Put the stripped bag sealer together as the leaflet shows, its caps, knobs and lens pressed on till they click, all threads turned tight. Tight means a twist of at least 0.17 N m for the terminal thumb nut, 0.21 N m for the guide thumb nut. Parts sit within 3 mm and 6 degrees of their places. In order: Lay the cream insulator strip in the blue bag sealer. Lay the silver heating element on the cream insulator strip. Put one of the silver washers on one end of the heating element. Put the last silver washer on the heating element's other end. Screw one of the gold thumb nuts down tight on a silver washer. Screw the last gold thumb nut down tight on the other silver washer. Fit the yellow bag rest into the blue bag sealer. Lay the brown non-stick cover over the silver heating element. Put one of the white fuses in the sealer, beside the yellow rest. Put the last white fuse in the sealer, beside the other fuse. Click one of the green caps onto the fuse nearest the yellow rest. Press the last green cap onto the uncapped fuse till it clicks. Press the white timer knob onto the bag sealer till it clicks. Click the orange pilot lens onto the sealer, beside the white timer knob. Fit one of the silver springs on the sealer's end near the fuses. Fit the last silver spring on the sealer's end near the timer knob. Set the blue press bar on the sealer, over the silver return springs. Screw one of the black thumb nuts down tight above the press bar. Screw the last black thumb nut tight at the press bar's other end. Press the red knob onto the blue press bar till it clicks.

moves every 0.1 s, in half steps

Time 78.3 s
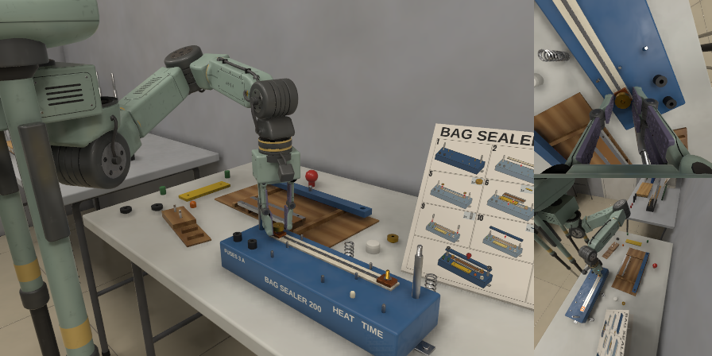C519 R500592445500600500403500478029e450522519

R500500500500500500484
hold
hold
hold
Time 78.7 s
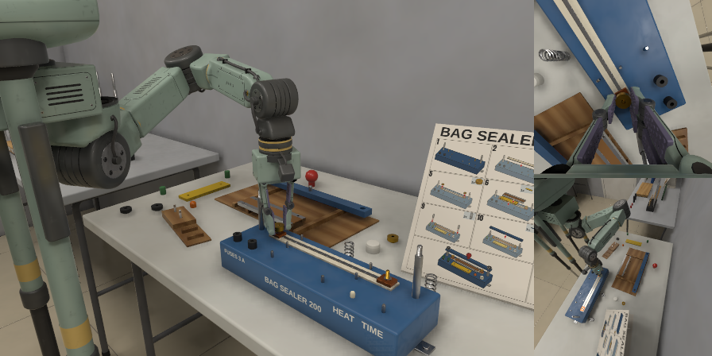C519 R500592445500600500403500477023e450522519

hold
hold
hold
hold
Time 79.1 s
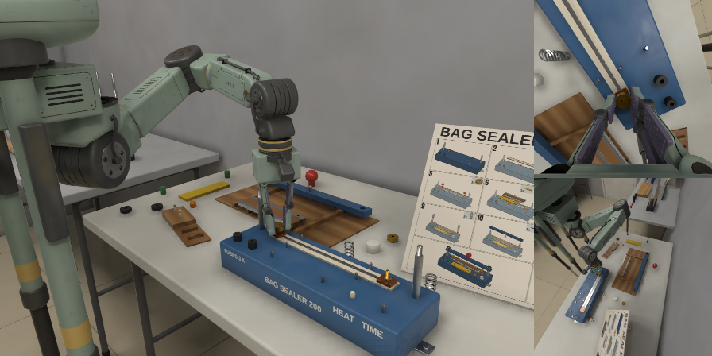C519 R500592445500600500403500478022e450522519

R498500500500526500500
R498500500500570500500e505524507
R498500500500602500500
R498500500500616500500
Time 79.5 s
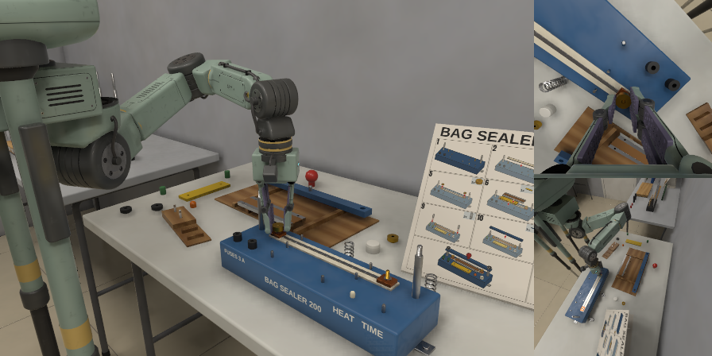C519 R501592445500600500404500527022e451526520

R498500500500620500500e512546509
R498500500500620500500
R498500500500620500500
R498500502500620500500e509538504
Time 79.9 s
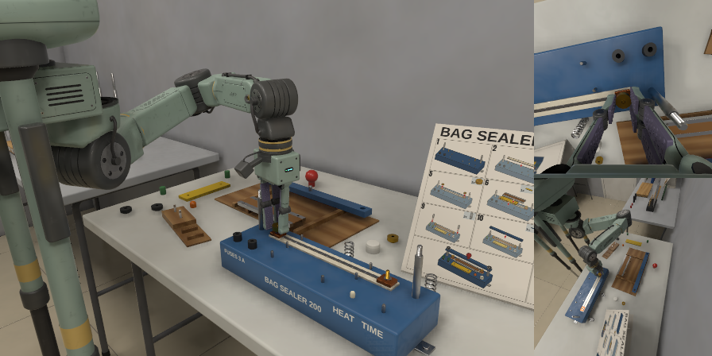C519 R501592444500600500456500590022e454536522

R498500502500618500500
R498500502500618500500
R498500502500620500500e508538502
R500500502500620500500
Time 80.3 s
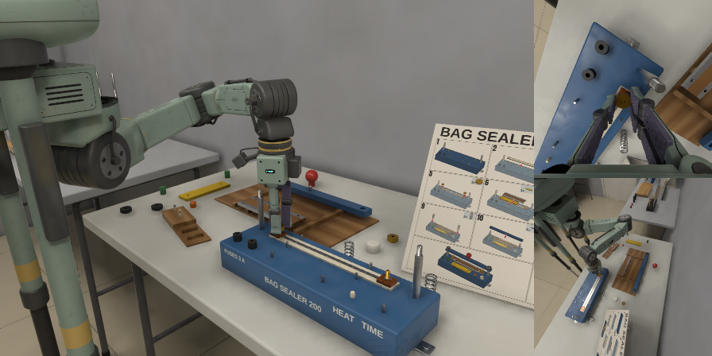C519 R500592444500600500536500593022e456543522

R500500502500618500500e500504500
R500500502502620500500e498490502
R500500502502616500500
R500500502500616500500e500498498
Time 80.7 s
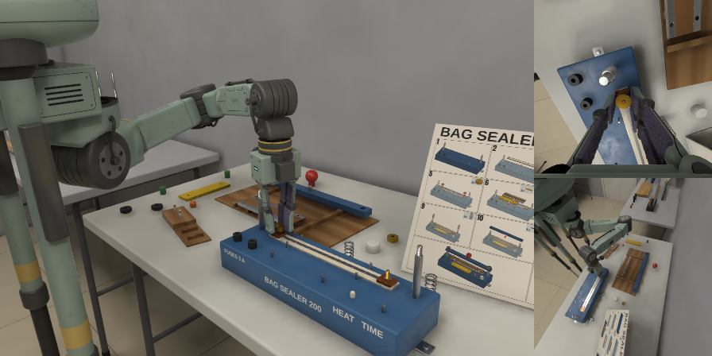C519 R500592444500600500594500535022e456545522

R500498502500620500500e498492500
R502498502500616500500
R502498502500618500500e500500500
R502498502500618500500e498488500
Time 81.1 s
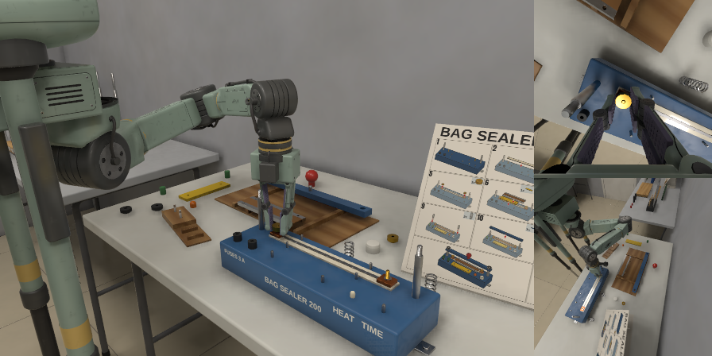C519 R500592444499600500589500454022e456545522

R502498502500618498500
R502498502500618498500e498494500
R502498500500620498500e498486498
R502498500500616498500
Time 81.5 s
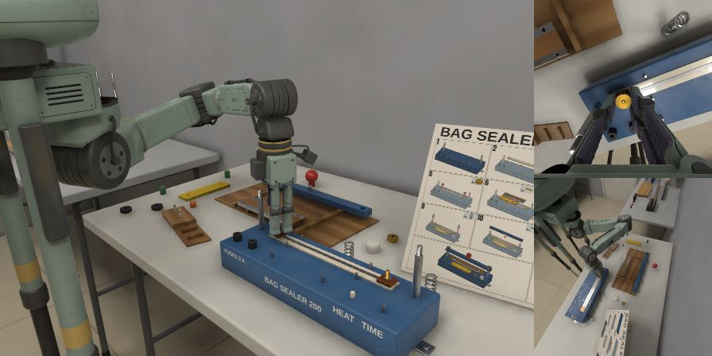C519 R500592445500600500526500403022e456544522

R502498500500616500500e502510502
R502498500500616500500e500492498
R500498500500616500500e500500500
R500498500500618500500e504518501
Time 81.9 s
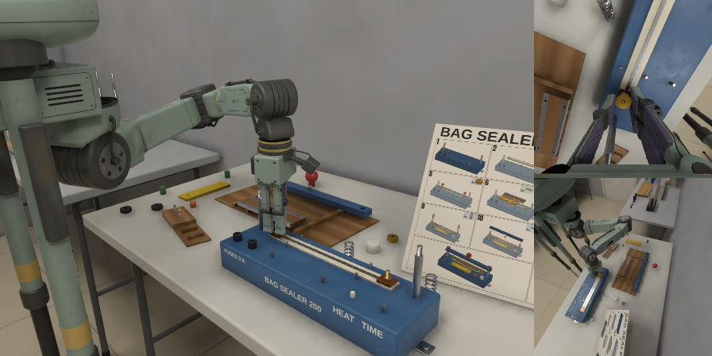C519 R500592445500600500446500416022e456545522

R500498500500594500500
R500498500500546500500
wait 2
R500498500500500500500
hold
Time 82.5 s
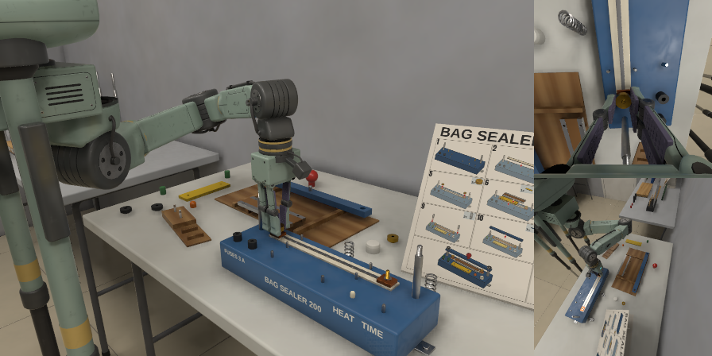C519 R500592445500600500423500437022e457548522

R500498500500500500510
R500498500498500500507
hold
R500500500500500500500
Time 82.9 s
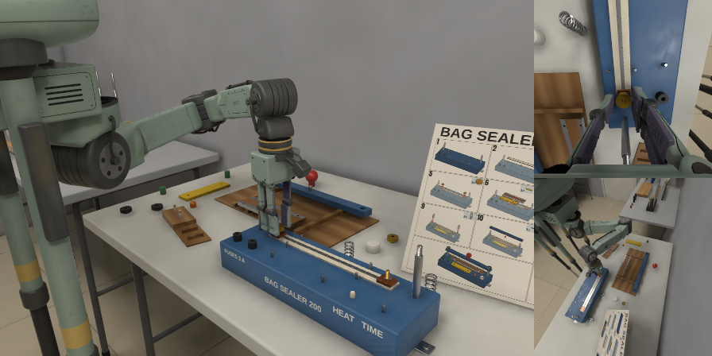C519 R500592445500600500423500437029e457548522

R500500500500476500500
R500500500500434500500e494476501
R498500500500404500500
R498500500500392500500e492466498
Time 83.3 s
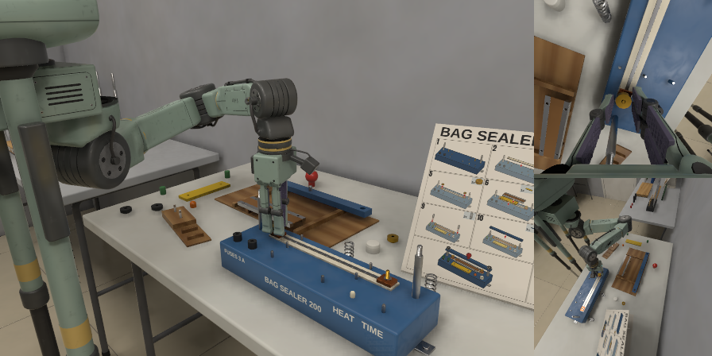C519 R500592445500600500461500408029e456545522

R500500500500388500500
R500500500500390500500e490462498
R500500500500388500500
R500500500500388500500e488460497
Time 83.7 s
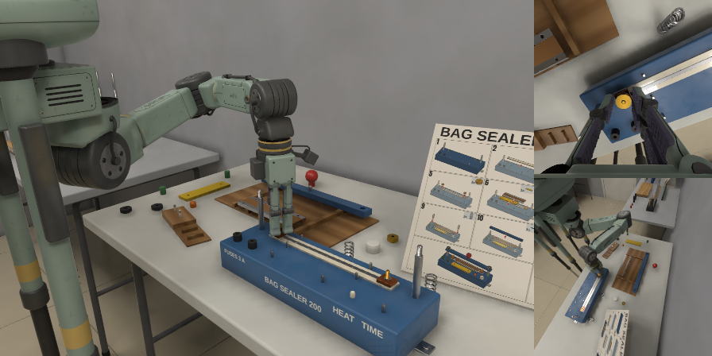C519 R500592445500600500539500408029e454538522

R500500500500390500500
R500500500500390500500e489460495
R500500500498392500500
R500498500500390500500e487458493
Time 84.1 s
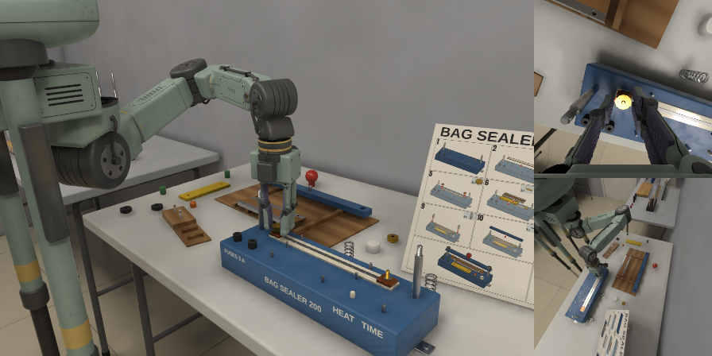C519 R500592445500600500592500462029e452530521

R500500500500388500500
R500500500500390500500e496490499
R500500500500390500500
R500500500500390500500e502506502
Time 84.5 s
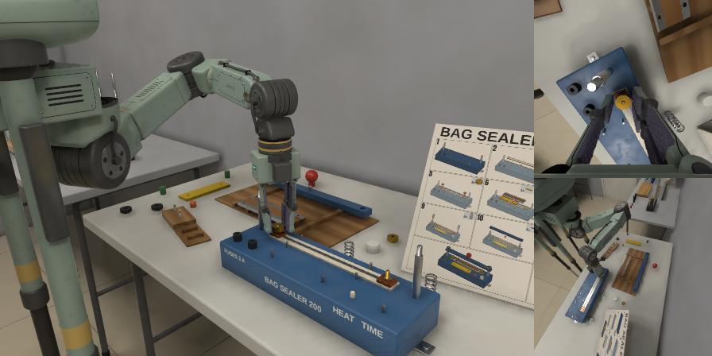C519 R500592445500600500592500538029e451526520

R500498500500390500500
R500500498498388500500e500504502
R502500500500390500500e502508502
R500500500500390500500
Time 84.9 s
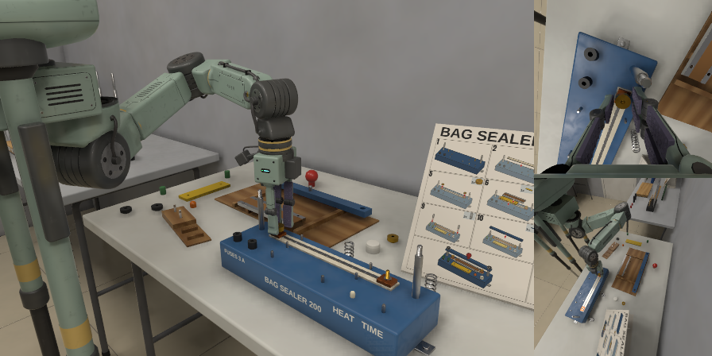C519 R500592445500600500538500592029e451526520

R500500500500412500500e502504500
R500502500500454500500e505518505
hold
Re503514503
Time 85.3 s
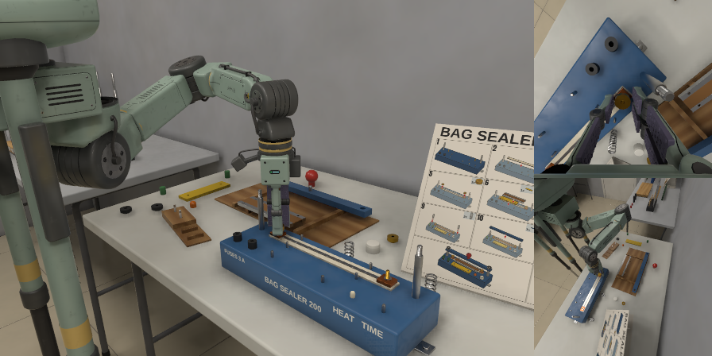C519 R500592445500600500509500600029e452528521

R500500500
R500502500500500500484
hold
hold
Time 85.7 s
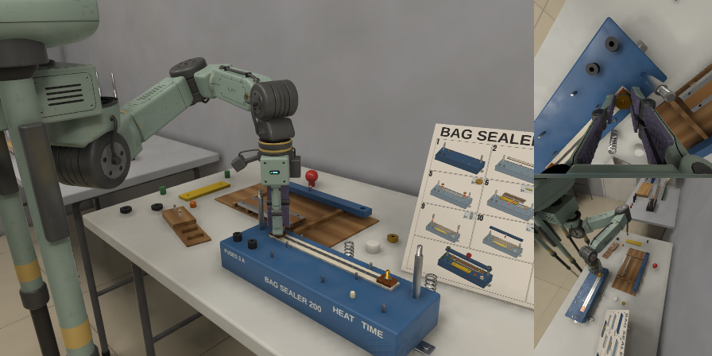C519 R500592444500600500509500600023e452529521

hold
hold
hold
hold
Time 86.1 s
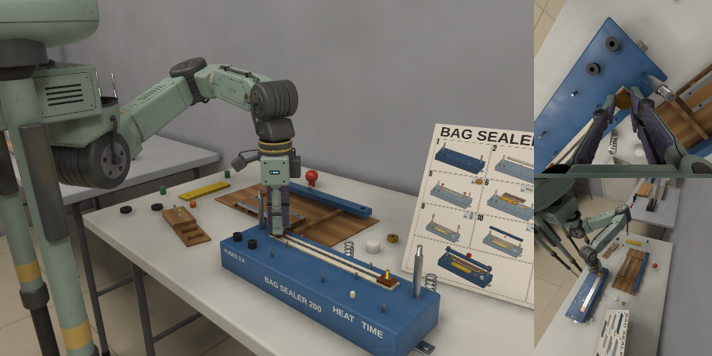C519 R500592444500600499509501600022e452529521

hold
R500498502502522500500
R500498502502562500500
R500498502500594500500e507530506
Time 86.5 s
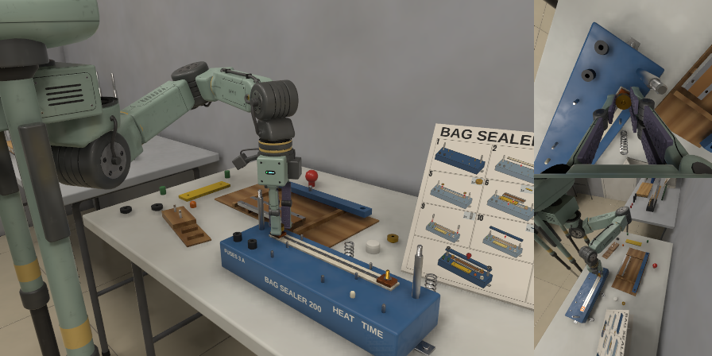C519 R500592444500600500536500593022e453532521

R500498502500606500500
R500498502500608498500
R500498502500606498500e507534504
R500498502500608500500
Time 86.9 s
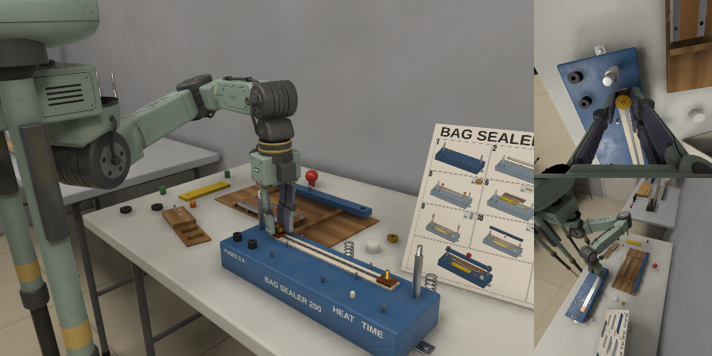C519 R500592444500600500586500551022e455539522

R502498502500606500500e505528503
R502498502500606500500
R502498502500606500500
R502498502500608498500e505512497
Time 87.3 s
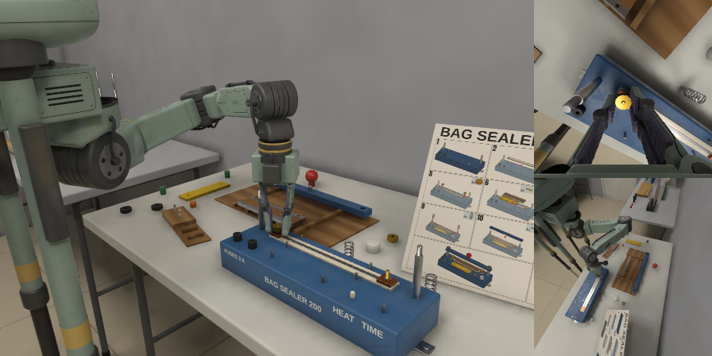C519 R500592445500600500595500469022e456546522

R502498500500608498500e496486501
R502498500500608500500e498490502
R502498500500608500500e502506500
R500498500500610500500e500492498
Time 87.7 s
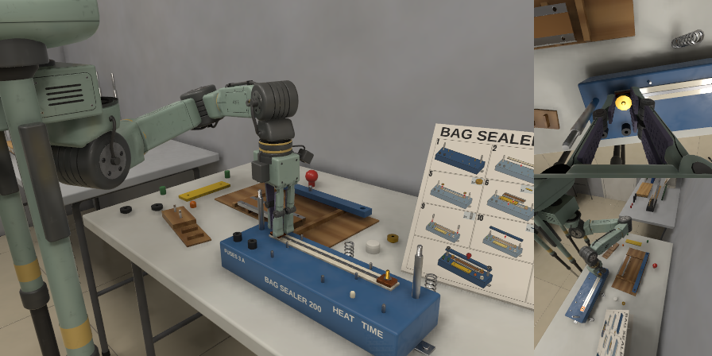C519 R500593445500600500547500412022e456546522

R500496500500606498500e498492500
R498496500500584500500
R498496500500546500500
hold
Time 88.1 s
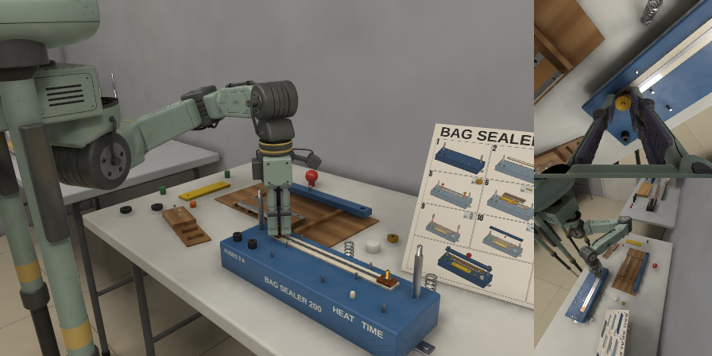C519 R501593445500600500503500400022e457546522

R498496502500506500500
hold
hold
hold
R498496502500502502510
